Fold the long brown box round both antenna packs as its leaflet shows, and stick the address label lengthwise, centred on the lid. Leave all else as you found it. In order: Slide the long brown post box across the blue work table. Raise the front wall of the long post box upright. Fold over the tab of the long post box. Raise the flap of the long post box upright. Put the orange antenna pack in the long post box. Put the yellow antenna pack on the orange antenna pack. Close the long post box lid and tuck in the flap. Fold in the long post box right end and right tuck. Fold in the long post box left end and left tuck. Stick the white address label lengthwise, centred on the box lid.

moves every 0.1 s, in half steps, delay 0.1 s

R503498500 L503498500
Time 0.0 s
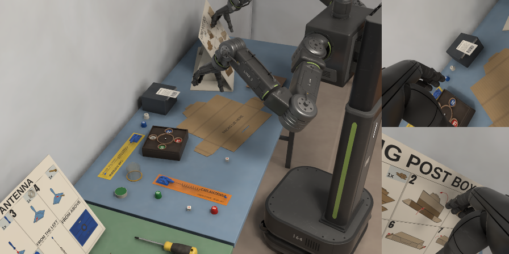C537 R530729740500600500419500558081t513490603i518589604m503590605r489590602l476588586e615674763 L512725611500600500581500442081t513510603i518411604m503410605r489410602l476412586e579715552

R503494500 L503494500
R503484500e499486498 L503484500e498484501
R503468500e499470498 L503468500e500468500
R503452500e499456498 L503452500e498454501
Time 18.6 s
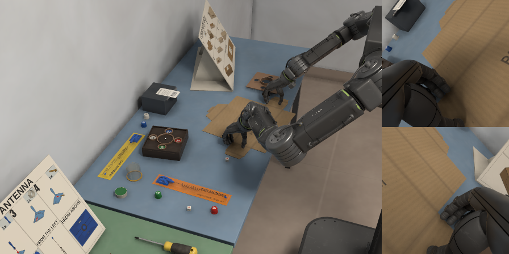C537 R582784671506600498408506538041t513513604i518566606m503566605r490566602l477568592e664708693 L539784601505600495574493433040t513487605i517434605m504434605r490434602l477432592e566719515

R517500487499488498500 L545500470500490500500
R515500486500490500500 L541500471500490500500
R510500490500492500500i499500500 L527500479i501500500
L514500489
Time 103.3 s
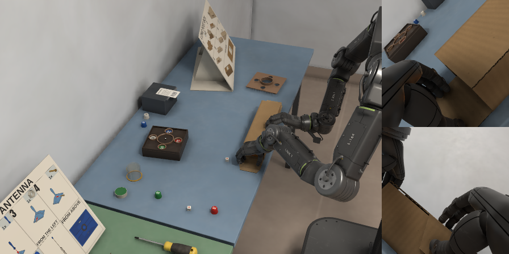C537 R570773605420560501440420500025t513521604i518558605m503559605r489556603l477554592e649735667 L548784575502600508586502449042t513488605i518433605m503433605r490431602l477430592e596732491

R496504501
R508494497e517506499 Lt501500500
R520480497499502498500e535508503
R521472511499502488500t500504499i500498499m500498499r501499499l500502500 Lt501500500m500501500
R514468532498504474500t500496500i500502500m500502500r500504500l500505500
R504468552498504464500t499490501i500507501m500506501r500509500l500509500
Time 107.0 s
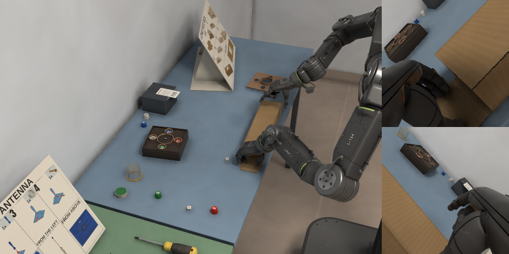C537 R574759631475597502404474508061t512489603i513589604m505536563r492534557l482533552e652712689 L548784575502600508586502449043t513488605i518433605m503433605r490431602l477430592e596733491

hold
R502502509497504500500t500503501i500497501 Lm501493501
R507506535488514497500
R512508562478526494500t500506502i500493502
R515510579473532491500t500510502i500490502m500500499r500500499l500500499 Lt499503500
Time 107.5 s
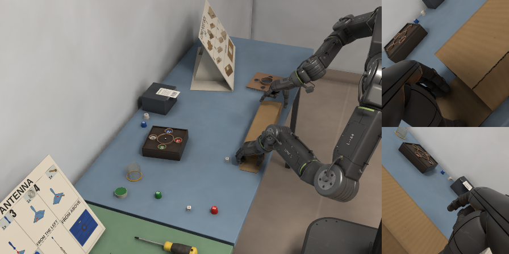C537 R574759633475597501404475511058t512491604i513587604m505536562r492534555l482533551e653711690 L548784575503600508586502449043t513488604i518433605m504433605r490431602l477430592e596733491

R517510582473534491500t500506501i500494501m500500501r499500500
R517512582473534491500i500497500e547462522 Lm500494502
R518512579471536492500t500501499i500498499m500500501r500500501e543460520 Lt499504501
R516510581471536492500t500502499i500497499
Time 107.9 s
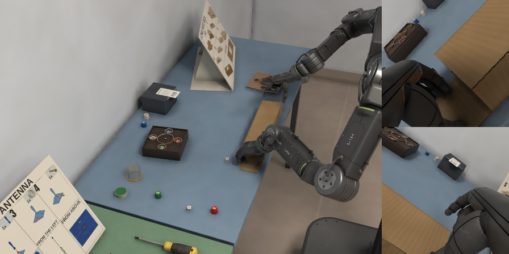C537 R578761647479597489407484533046t512499605i513579606m505536563r491534555l482533550e662706694 L548784576502600508586502449043t513489604i518433605m504432605r490431602l477430592e596733491

R517510582471536492500t500506500i500496500
R517512582473534491500t500504500i500494500 Lm500493502
R517514578473534491500t500508500i500494500
R515518569474532492500t500503500i500495500
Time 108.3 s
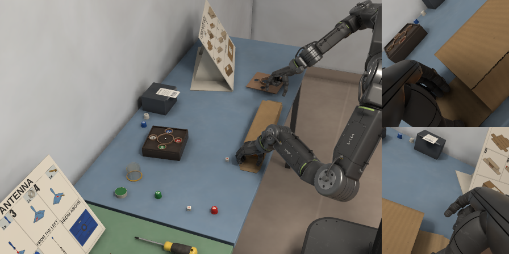C537 R580763659480595477415495552041t512502605i513575605m505536563r492534556l482533550e669699697 L548784576502600508586502449043t512488604i518433605m503432605r490431602l477430592e596732491

R511528557477528493500t500503500i500496500
R508550540t500502500
R504560522
R502544509t500503500
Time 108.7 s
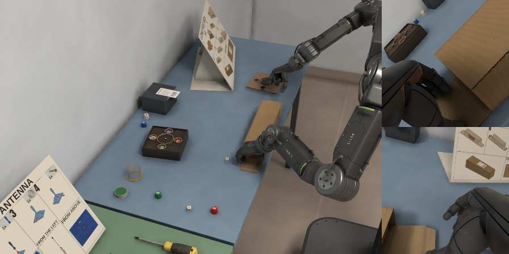C537 R583766671480592466426508566033t512507605i513569605m505536563r492534556l482533550e673696698 L548784576502600508586502449043t512488605i518433605m503432605r490431602l477430592e596732491

Rt500503500i500495500m500500499r500500499
R499504498t500500499i499500500 Lt500504500
Rt500501500i500501500
hold
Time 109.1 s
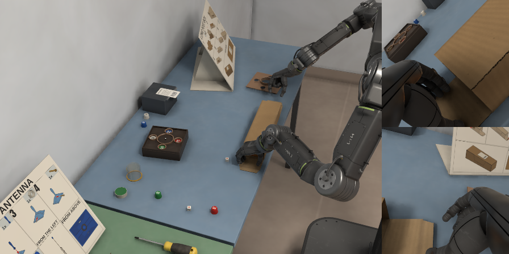C537 R584773673480592466427509567029t513510604i513566605m505536562r492534555l482533550e673699697 L548784576502600508586502449043t512489604i518433605m503432605r490431602l477430592e596732491

Ri500501500r500500501
R499502498500502500500
R498514497492506496500
R498532497484514492500
R498546497479518489500
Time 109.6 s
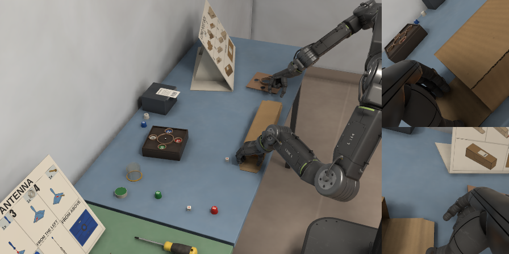C537 R584774672480591465428510568029t513511605i513568605m505536562r492534556l482533550e672699697 L548784576502600508586502449043t512489604i518433605m503432605r490431602l477430592e596732491

R498550494477520487500
R496536488482516489500
R494518482
R493498480500502503500 Lt501504501m500492502
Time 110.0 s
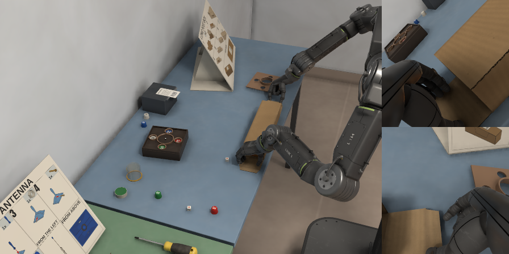C537 R583782671482587455437525574029t513511605i512568605m505536562r492534556l482533550e669703695 L548784576502600508586502449043t512489604i518433605m503433605r490431602l477430592e597732491

R494486482510500513500
R496480485515500519500e514502499
R497480487516500521500
R495478486514500522500
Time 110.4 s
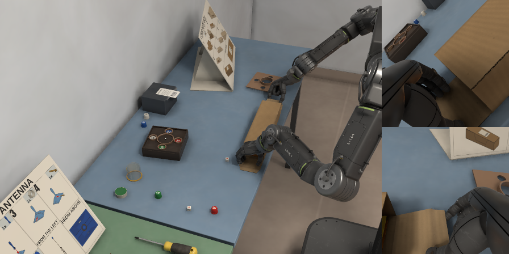C537 R583780669477588458436519575029t513511605i512568605m505536562r492534556l482533550e670704695 L548784576502600508586502449043t512488604i518433605m503432605r490431602l477430592e596732491

R496478485514500522500
R498482484520500523500
R498488481527500525500
R496490478532502526500
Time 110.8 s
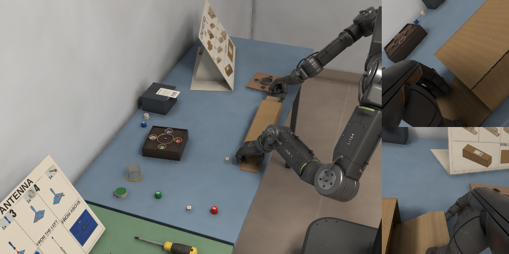C537 R582776666464588468435500576029t513511605i512568605m505536562r492534556l482533550e673706694 L548784576502600508586502449043t512488605i518433605m503432605r490431602l477430592e596732491

R495490476533502527500 Lt501505500
R496492478533498523500i501499500
R495496481531494517500
R496500485530492510500
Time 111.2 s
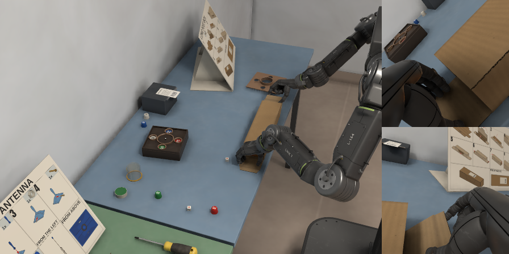C537 R581775664452586484436478574029t513511605i512568605m505536562r492534556l482533550e675712691 L548784576502600508586502449043t512489604i518433605m503432605r490431602l477430592e596733491

R496502485530490507500e490518490
R493506485531488501500i500498500
R491506482531486494500i500498500
R488510484519486488500t498505499i501494500r500500499
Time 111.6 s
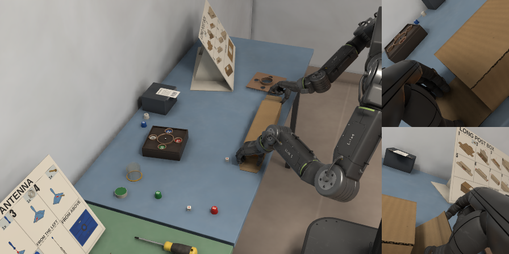C537 R581774661448585498433461564030t515511605i512570605m505536562r492534556l482533550e674715689 L548784576502600508586503449043t512489604i518433605m503432605r490431602l477430592e596733491

R489512488504488482500t498510499i501490500m500500498r500500497l500500498
R490510493495492484500t499511498i501488499m500500497l501500498
Rt499496500i501500500m500500501r500500501l500500501
Rt499492501r500500502
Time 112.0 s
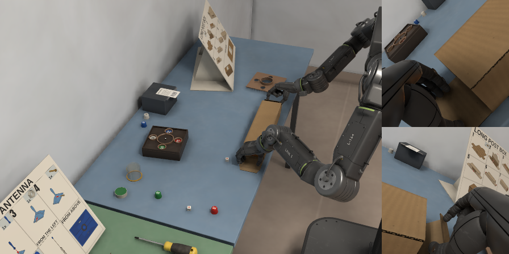C537 R580776660455589499427464558021t513518604i512566605m505537560r492534554l482533548e671715689 L548784576502600508586502449043t512489604i518433605m503432605r490431602l477430592e596733491

Rt500491501
R497502500499498498500t500496500
Rt500499500
Rt500501500
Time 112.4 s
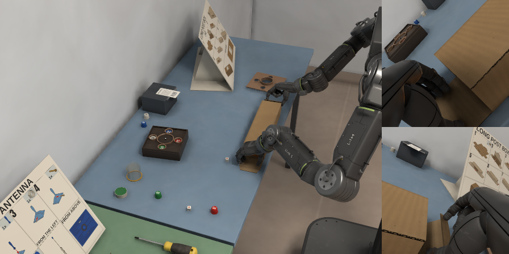C537 R580776660456590497426466558030t513510604i513568605m505536562r492534556l482533550e671715689 L548784576502600508586503449043t512489604i518433605m503432605r490431602l477430592e596733491

Lm500492501
hold
R509500498499492508500
R525498496499484518500i501499501
R539496495497476530500 Lm500492502
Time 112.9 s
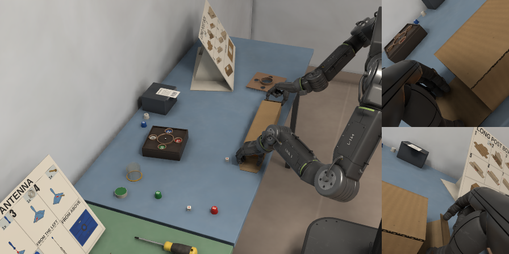C537 R580776660455589497426465557029t513511605i513569605m505536562r492534556l482533550e672715689 L548784576502600508586502449044t512489604i518433605m503432605r490431602l477430592e596733491

R544498494497474532500i500497500
R539506505493482528500
R529518518490496520500i500499500
R520526530487508515500i500501500 Lt501505501
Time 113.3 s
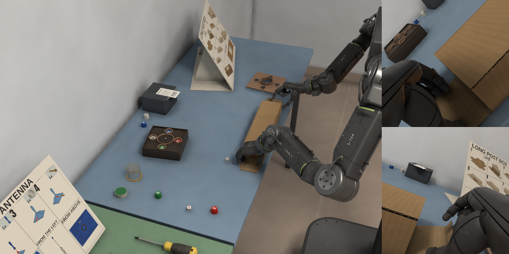C537 R585775659443581489426454548028t513511605i513567606m505536562r492534556l482533550e680711690 L548784576502600508586502449044t512489604i518433605m503432605r490431602l477430592e596733491

R515528533488512514500 Lm500493502
R501520527490512507500
R483512521497508500500
R468506514500506493500e478504501
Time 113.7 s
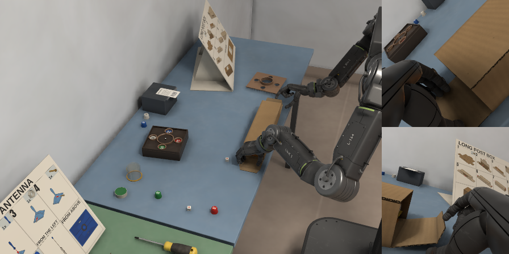C537 R589779665434574486433450555029t513511605i513567606m505536562r492534556l482533550e683713689 L548784576502600508586502449043t512488604i518433605m503432605r490431602l477430592e596733491

R463502511503504490500
R470494503507500492500
R478486491513494497500
R485480484518490501500 Lm500493502
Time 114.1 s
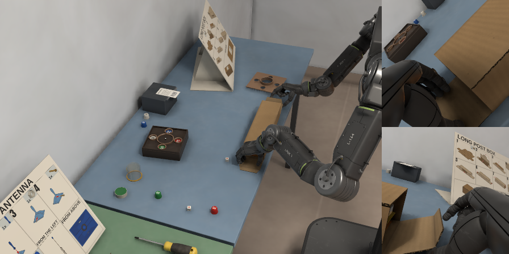C537 R585780667436576488432453557029t513511605i513567606m505536562r492534556l482533550e679713689 L548784576502600508586502449043t512488604i518433605m503432605r490431602l477430592e596732491

R488478481520488503500
R489480478520482503500 Lt500505501
R489480478520472503500t501501500
R489482478518466501500
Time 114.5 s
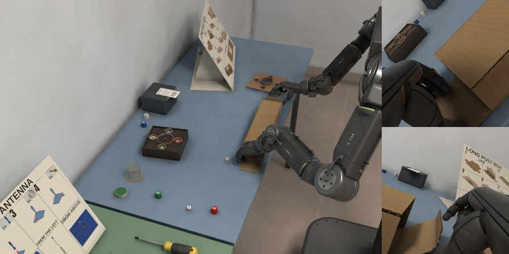C537 R582776664437577492429446545029t512510605i513567606m505536562r492534556l482533550e678713690 L548784576502600508586502449043t512488605i518433605m503432605r490431602l477430592e596732491

R487482480520462500500
R488486481515466493500 Lt500506500m500494502
R488492484515470486500
R490498487511474479500
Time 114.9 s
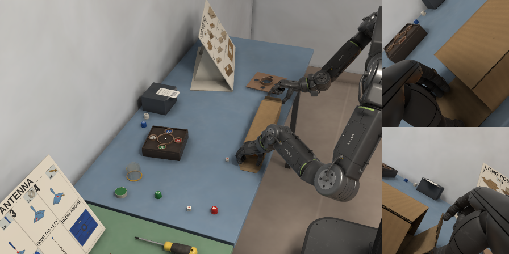C537 R580773661439578488422442523029t513511605i513567606m505536562r492534556l482533550e678710691 L548784576502600508586502449043t512488605i518433605m503432606r490431602l477430592e596732491

R489498488510474477500
R490500490507480477500 Lm500493501
R491500492507486477500
R492502493506492475500
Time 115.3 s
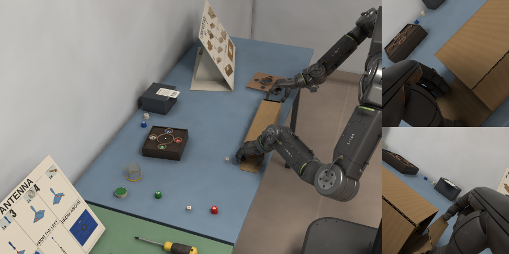C537 R579773659451586485413452507029t513511605i513568606m505536562r492534556l482533550e675706694 L548784576502600508586502449044t512489605i518433605m503432605r490431602l477430592e596732491

R491502494506494475500 Lt500506500
R490500493506506475500i499500500
R488498491507520477500
R492498489509528483500 Lm501494502
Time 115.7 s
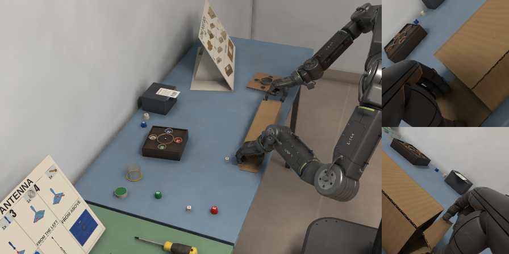C537 R578773658464593487407464503029t513511605i513568606m505536562r492534556l482533550e670702696 L548784576502600508586502449044t512489604i518433605m503432605r490431602l477430592e596732491

R494496489511528492500i500499499e472508496
R497494490511520504500e485514494
R500494490511514514500
R502494489509508521500
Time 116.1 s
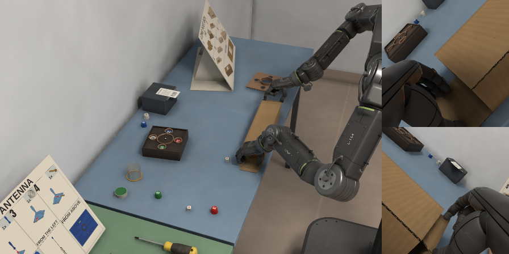C537 R578773657469595498406469515030t511510604i513569605m505536562r492534556l482533550e665702696 L548784576502600508586502449044t513489604i518433605m504432605r490431602l477430592e596732491

R500494487508504524500t502501500 L503520498
R499496486508498517500t502501500i500500501 Lm500493502
R495498484507490510500 Lt500505500
R491498482507486502500
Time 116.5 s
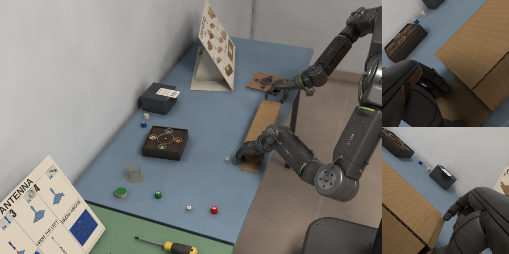C537 R578771655457590504411457516029t512511604i512567605m505536562r492534556l482533550e666706694 L548784576502600508586502449044t513489604i518433605m504432605r490431602l477430592e596733491

R490500480506484501500
R491500484504488499500t504502500
hold
Rt505502500 Lt500504501
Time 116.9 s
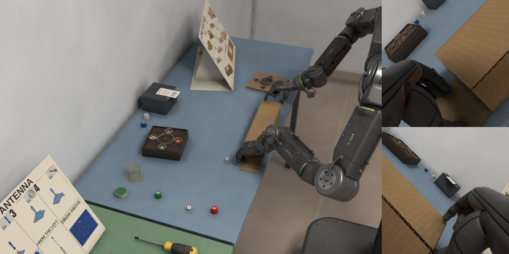C537 R577771653456590503411456507029t511510604i512567606m505536562r492534556l482533550e666706694 L548784576502600508586503449044t512489604i518433605m503432605r490431602l477430592e596733491

Rt505503500
hold
Rt506503500
R494490502499498488500
R493478508498496471500t507503500
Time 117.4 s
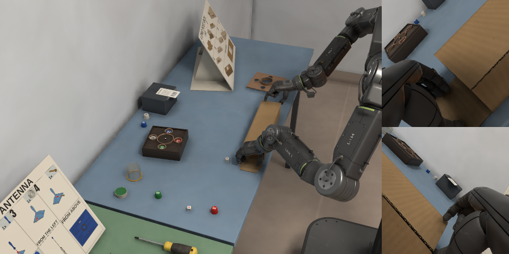C537 R577771652456590503410456505029t511510604i512567606m505536562r492534556l482533550e665706694 L548784576502600508586502449044t512489604i518433605m503432605r490431602l477430592e596733491

R492470509498496461500t506504500
R491470504497498457500
R484480482497502460500e445468507
R478490459497506462500t500501501e426486496
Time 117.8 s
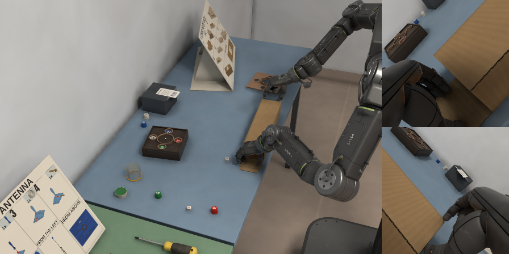C537 R576767654476597502403476504026t517513604i512567606m505536562r492534556l482533550e662700697 L548784576502600508586502449044t512489604i518433605m503432605r490431602l477430592e596733491

R476500445499508468500t497498500e419500486 L502504496502498499500
R477506447498508471500t496497500 L502486496502496499500t500505500i500498500m500492501r500499500l500499500
R482514463499504478500 L497466490498490501500
R493522480499502486500t498499500 L490450480496484505500i500497500m500494500r500498500l500497500
